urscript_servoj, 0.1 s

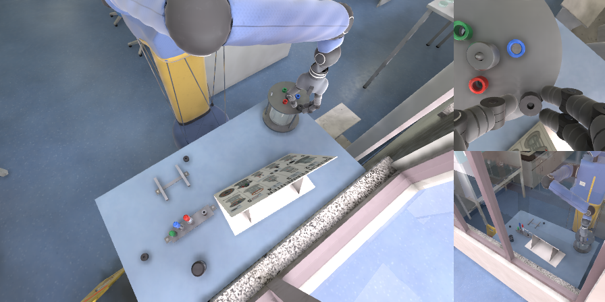R joints 107 1 -108 96 -70 14 150, 674 204 197, 0 1 -100, 81 58 0, 26, tips 0 -26 176, 15 23 178, -15 23 177. Torso joints 790. Base. Camera 962 -373 922, -35 24 -90, 55 83 0
servoj([1.8647, 0.0102, -1.8901, 1.6842, -1.2193, 0.2529, 2.6207])
rq_move(211)
set_thumb([0.000, -0.026, 0.176])
set_index([0.015, 0.023, 0.178])
set_middle([-0.015, 0.023, 0.177])
set_torso([0.790])
set_base([0.000, 0.000, 0.0000])

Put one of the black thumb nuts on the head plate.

servoj([1.9033, 0.0012, -1.9387, 1.6913, -1.1619, 0.2871, 2.2340])
rq_move(204)
set_index([0.015, 0.026, 0.178])
set_middle([-0.015, 0.027, 0.177])
set_torso([0.789])
set_base([0.000, 0.000, -0.0002])
